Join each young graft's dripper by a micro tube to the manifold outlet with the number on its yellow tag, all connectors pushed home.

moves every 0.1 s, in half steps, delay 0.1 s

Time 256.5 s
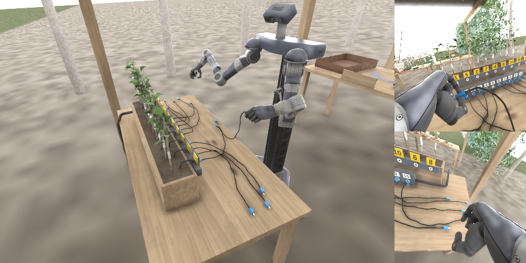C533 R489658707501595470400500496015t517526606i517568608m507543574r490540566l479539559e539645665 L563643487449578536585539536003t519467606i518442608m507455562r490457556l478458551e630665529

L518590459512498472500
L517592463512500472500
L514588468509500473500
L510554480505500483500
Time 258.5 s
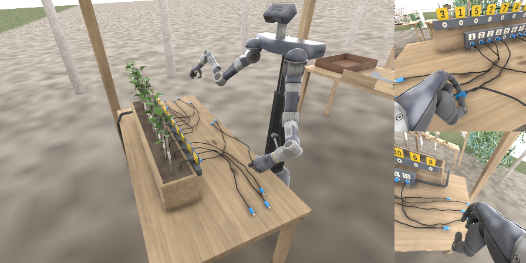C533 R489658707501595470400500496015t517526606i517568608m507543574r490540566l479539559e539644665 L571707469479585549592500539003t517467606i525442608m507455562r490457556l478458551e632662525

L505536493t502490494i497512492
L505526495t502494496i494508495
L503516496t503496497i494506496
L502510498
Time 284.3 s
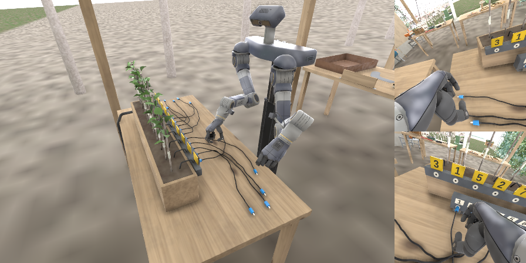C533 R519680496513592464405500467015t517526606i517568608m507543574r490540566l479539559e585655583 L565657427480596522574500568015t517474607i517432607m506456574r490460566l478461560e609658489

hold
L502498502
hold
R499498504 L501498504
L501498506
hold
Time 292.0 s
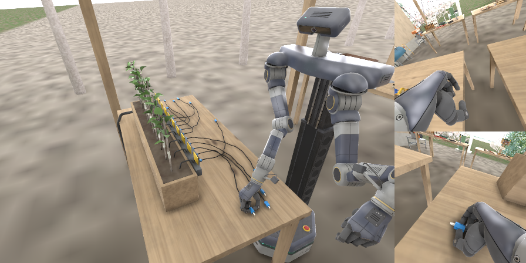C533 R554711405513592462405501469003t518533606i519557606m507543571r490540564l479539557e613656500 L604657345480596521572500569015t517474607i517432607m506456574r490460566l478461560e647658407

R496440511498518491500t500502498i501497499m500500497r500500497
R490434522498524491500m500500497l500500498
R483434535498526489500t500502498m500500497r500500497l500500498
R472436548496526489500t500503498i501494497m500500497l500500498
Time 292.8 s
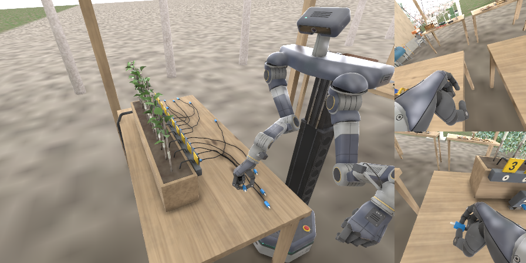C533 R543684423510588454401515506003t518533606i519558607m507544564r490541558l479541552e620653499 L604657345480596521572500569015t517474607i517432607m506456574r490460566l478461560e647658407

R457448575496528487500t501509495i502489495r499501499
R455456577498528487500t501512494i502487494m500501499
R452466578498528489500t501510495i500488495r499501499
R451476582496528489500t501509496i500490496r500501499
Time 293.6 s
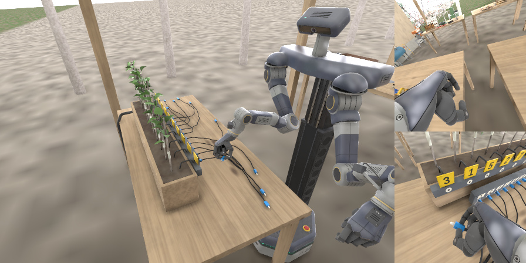C533 R523673455504584446415532542003t518533607i518558608m507545563r490543556l478542550e612650494 L605657345479596521572500569015t517474607i517432607m506456574r490460566l478461560e648658407

R448500588496528489500
R448500588496528489500
R448500588498528489500
R448502588498528489500
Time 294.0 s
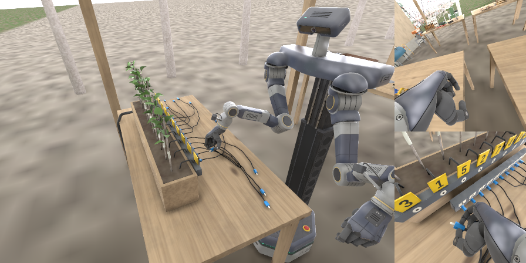C533 R511673474500582443429540558003t518533607i518558608m507545563r490543556l478542550e602648493 L604657345479596521572500569015t517474607i517432607m506456574r490460566l478461560e648658407

R448502588498528489500e440478492
R450500588496528489500e436474494
R450500588496528489500
R449502586498526489500
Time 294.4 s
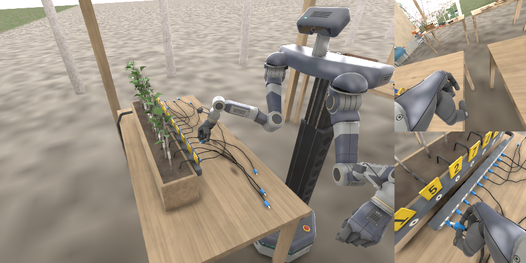C533 R498673495494581442449548571003t518533607i518558608m507545563r490543556l478542550e588643492 L604657345479596521572500569015t517474607i517432607m506456574r490460566l478461560e648658407

R448502578498524489500
R449502563498522491500
R452502546499518496500
R454504528498512498500
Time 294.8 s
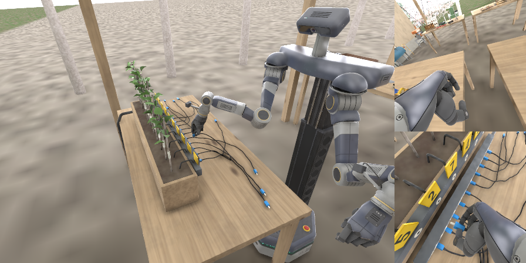C533 R486674509490581442464552578003t518533607i518558608m507545563r490543556l478542550e574639496 L604657345480596521572500569015t517474607i517432607m506456574r490460566l478461560e648658407

R461504511498506498500
R473504501
R486502497
hold
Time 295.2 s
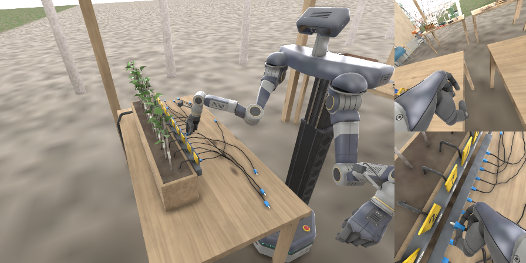C533 R480675509490580441467553578003t518533607i518558608m507545563r490543556l478542550e568636498 L604657345480596521572500569015t517474607i517432607m506456574r490460566l478461560e648658407

hold
hold
hold
R488500498500498502500
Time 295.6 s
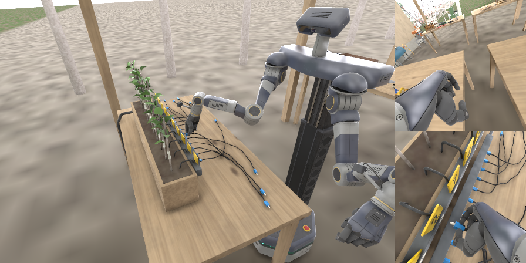C533 R479675509489580442467553578003t518533607i518558608m507545563r490543556l478542550e569636498 L605657345479596521572500569015t517474607i517432607m506456574r490460566l478461560e648658407

R477502493501498504500
R477500493
R481498494
R487498495
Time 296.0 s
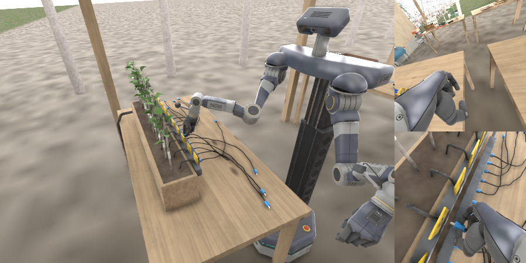C533 R475676507489581442466552578003t518533607i518558608m507545563r490543556l478542550e566635499 L604657345480596521572500569015t517474607i517432607m506456574r490460566l478461560e648658407

R490498498
R490498498
R490498498
Rt501506497i502492496l500500501
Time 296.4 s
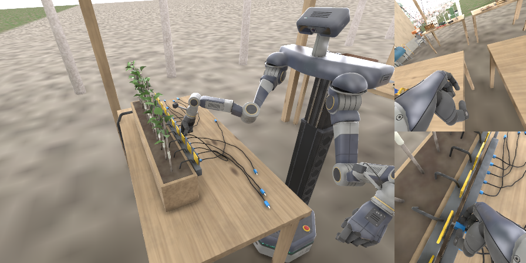C533 R473675506489581442466552579003t517533606i518558609m507545563r490543556l478542550e564634500 L605657345479596521572500569015t517474607i517432607m506456574r490460566l478461560e648658407

Rt502507496i502491495
R496500497t502509495i502489494
Rt502510494i502488493e496490497
Rt503511494i503487493
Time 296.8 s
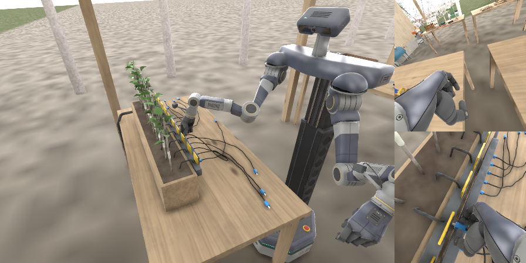C533 R472676506488581442466552579003t517534606i518558608m507545563r490543556l478542551e564633500 L605657345479596521572500569015t517474607i517432607m506456574r490460566l478461560e648658407

Rt503512494
R498498502500498500500
hold
R498498500t503519489i504481487m500500501
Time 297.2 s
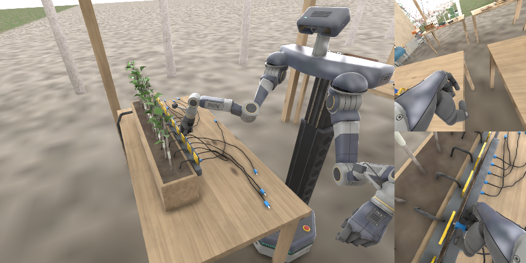C533 R472676506489581442465552578002t517534606i518558608m507545563r490543556l478542551e564633500 L605657345479596521572500569015t517474607i517432607m506456574r490460566l478461560e648658407

Rt505528479i507473477r500499501l501500501
R496496497t506531476i508471474l501500500
R493494495t506531476i508470474r499500500
R489492494m500500499r500500499
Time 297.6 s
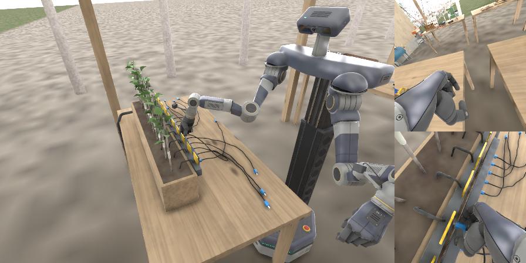C533 R472676506489581442465552578001t517535605i518558607m507545564r490543557l478542551e564633500 L605657345479596521572500569015t517474607i517432607m506456574r490460566l478461560e648658407

R487492493i508469474
R485494493t507529477i508468473r500500499
hold
hold
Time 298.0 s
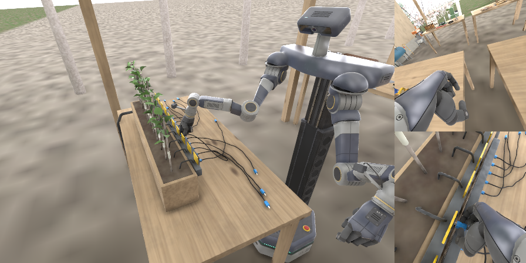C533 R471675505489581442466552579000t515537605i518559608m507545563r490543556l478542551e563632500 L605657345479596521572500569015t517474607i517432607m506456574r490460566l478461560e647658407

hold
hold
hold
R494498499t504517489i504479488
R500500502t500502499i500497499
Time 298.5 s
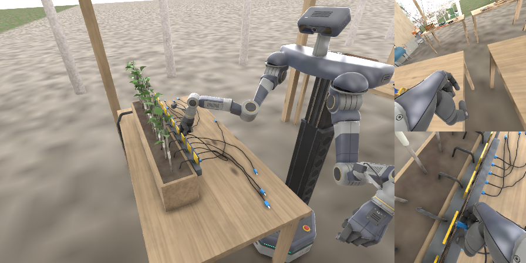C533 R471675505489581442466552579000t515537605i518559608m507545563r490543556l478542551e563632500 L605657345479596521572500569015t517474607i517432607m506456574r490460566l478461560e647658407

Rt500499500i500501500
R500500500t500498500i500502500
R507500505499502496500t501497500i500503500
R517500509497506493500t501494500i499504499m500499502r500499502l500499501
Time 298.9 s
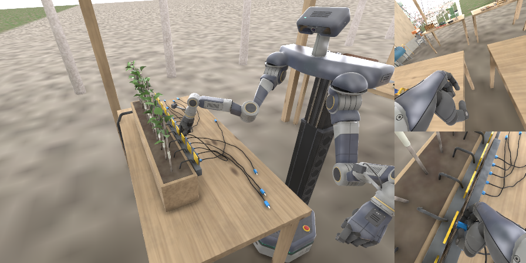C533 R472675505489581442467553579005t515534605i518563608m507545563r490543556l478542551e563632500 L604657345480596521572500569015t517474607i517432607m506456574r490460566l478461560e648658407

R520500512497510493500t502493501i499504499m500499506r500498504l500498504
R522498512499510494500t502495501i500502499m500499508r500499503l501497504
R520498512500508492500t502498501m500499507r500499506l501499505
R518498512499508494500m500500506
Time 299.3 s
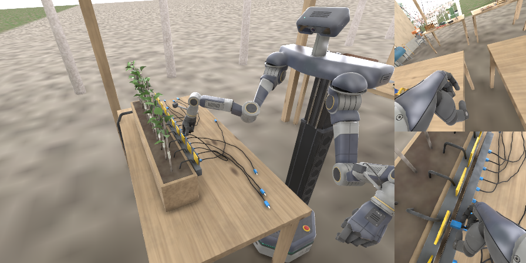C533 R476675507489581442475555580012t517528606i518566607m507543570r490541560l479539555e565633499 L605657345479596521572500569015t517474607i517432607m506456574r490460566l478461560e648658407

R511500508r500499505l500500503
Rt500501500
Rr500500502l500500502
R502498502
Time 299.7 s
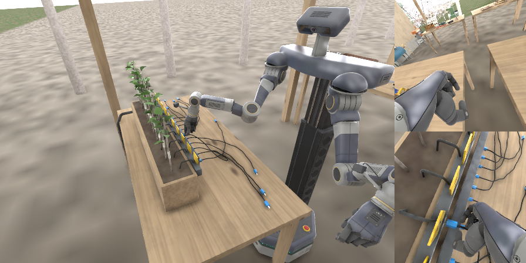C533 R477675508489581442477555580011t517529606i518566607m507543574r490540565l478539559e565633499 L604657345480596521572500569015t517474607i517432607m506456574r490460566l478461560e648658407

Rt500504500i500496500r500500501
Rt500505500
Ri500496500
Ri500495500
hold
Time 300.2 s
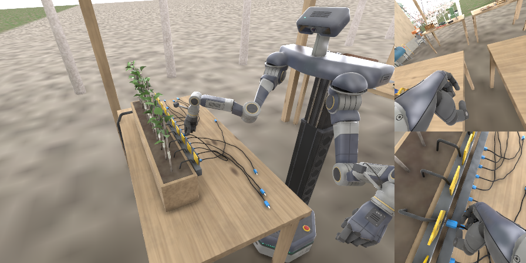C533 R477675508489581442477555580004t517533606i518561608m507543574r490540566l478539559e565633498 L605657345480596521572500569015t517474607i517432607m506456574r490460566l478461560e648658407

Rt500501500i500496500
Rt500502500
Rt500502500
Rt501500500
Rt501504497i501494497m500500499r500500499l501500499
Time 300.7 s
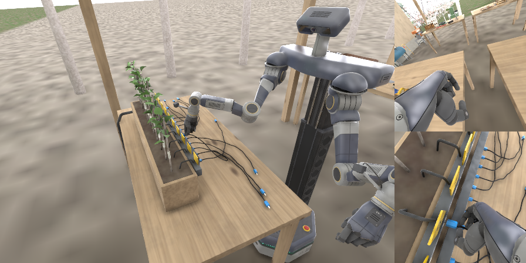C533 R477675508489581442477555580000t517536606i518557608m507543574r490540566l478539559e565633499 L604657345480596521572500569015t517474607i517432607m506456574r490460566l478461560e648658407

Rt500502500i500499500m499500501r500500501l501500500
Rt500505498i501495498m500500499r500500499
Rt501510495i502491495m500500497r500500497l500500498
Rt501511494i502489494
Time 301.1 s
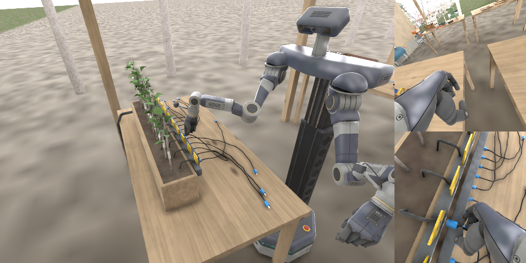C533 R477675508489581442477555580000t518538605i519555607m507543573r490540565l479539559e565633498 L605657345480596521572500569015t517474607i517432607m506456574r490460566l478461560e648658407

Rt501510495i501491495m500500497r500500497l501500497
R498498502t501507497i500493497m500500497r500500497l501501498
R494498499t501505498i500495498m500500497l501501498
R490496498t501504498i501496498m500500497r500500497l500500498
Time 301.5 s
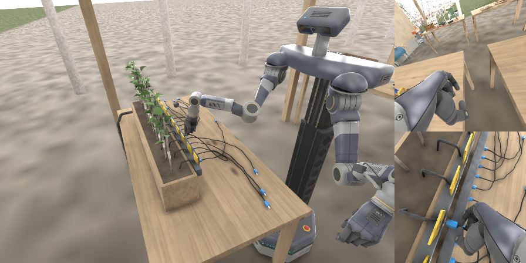C533 R477675508489581442477555580000t517538606i519554607m507543569r490540561l479540555e565633499 L605657345479596521572500569015t517474607i517432607m506456574r490460566l478461560e648658407

R487494495t501503499i500497499m500500497r500500497l500500498
R483492495t501502499i500498499r500501498l500500498
R483492495m500501499l500501499
R479492492t502502499m500500501r500501501l500500501
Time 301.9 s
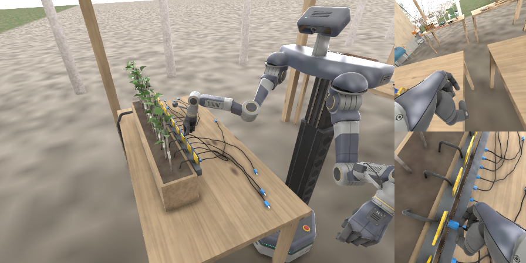C533 R475674508489581442478555581000t516538606i519555608m507544566r490541559l479540553e563631499 L605657345479596521572500569015t517474607i517432607m506456574r490460566l478461560e647658407

R476492489t502501500i501498500m500500503r500501502l500500502
R480494490r500500503l500499503
R479494492498500502500i500497499m500500503
Ri500497499r500499502
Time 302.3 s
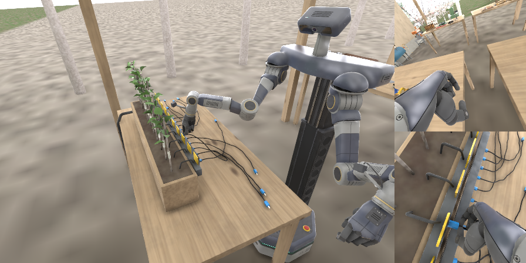C533 R475674507490581442478555581000t516538606i519557609m507544568r490541561l478540555e561630500 L605657345479596521572500569015t517474607i517432607m506456574r490460566l478461560e647658407

R477496492m500500502l501500501
Rm500500502r500500501
Rr500500501l500500501
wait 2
R491498496t501498501i500498499m500500501r500500501l501500501
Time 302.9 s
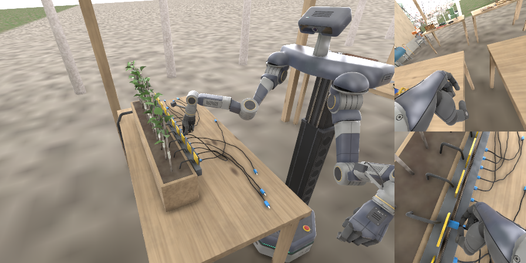C533 R474674507490581442479555581000t516539606i518557609m507543571r490540563l478540557e561630500 L605657345479596521572501569015t517474607i517432607m506456574r490460566l478461560e647658407

R501498504499498504500t502493502i500503499m499500502r500500502
R508486514t501489501i499509498l500500502
R516470521500494502500t501488501i499511499m500500502r500500502
R533458529501488504500t500491500e513496486
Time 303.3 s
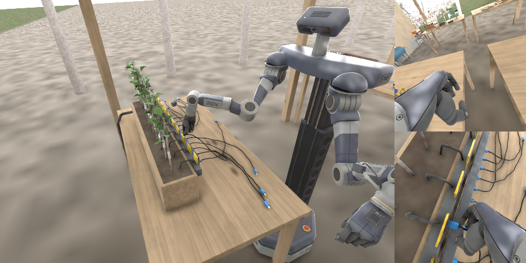C533 R475671509489580441476555580010t517529607i518565607m506543573r490540565l479540559e563631499 L604657344480596521572500569015t517474607i517432607m506456574r490460566l478461560e647658407

R550458528503484507500m500500501
R559466513502478509500
R562476494502474511500
R567488470504472511500
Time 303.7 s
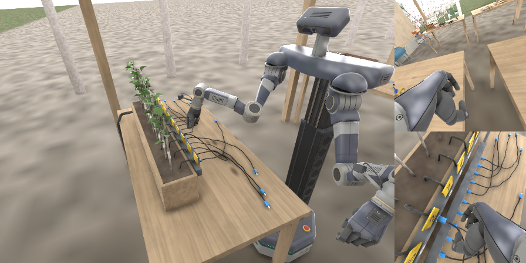C533 R486664512493581442463552577016t517525607i517568608m506543574r490540566l478540559e571634495 L605657345479596521572500569015t517474607i517432607m506456574r490460566l478461560e648658407

R569496450504470511500
R571502438502470511500
R572504433502470513500e586532488
R571506430502470513500e587530494
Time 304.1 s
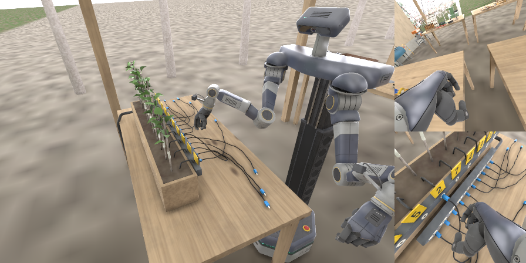C533 R503663498498582443439545566016t517525607i517568608m506543574r490540566l478540559e589642491 L604657345480596521572500569015t517474607i517432607m506456574r490460566l478461560e648658407

R571506428504472511500
R569506428504472511500
R569506428502470511500
R571506428502470511500
